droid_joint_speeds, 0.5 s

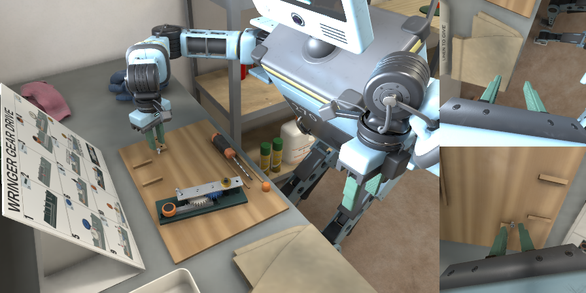R joints 126 50 -84 108 93 -96 129, 509 -243 853, 0 0 -100, 95 33 0, 24. L joints 148 66 -73 123 121 -115 -25, 364 311 1027, 0 0 -100, -100 0 0, 48. Torso joints 282. Base. Camera 766 516 1466, -41 -66 -64, -83 56 -4

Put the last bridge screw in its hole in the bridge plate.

[-0.08, 0.01, -0.02, 0.01, -0.07, 0.06, 0.00, 0.78, 0.00, 0.00, 0.00, 0.00, 0.00, 0.00, 0.00, 0.56, 0.000, 0.000, 0.000, 0.000]
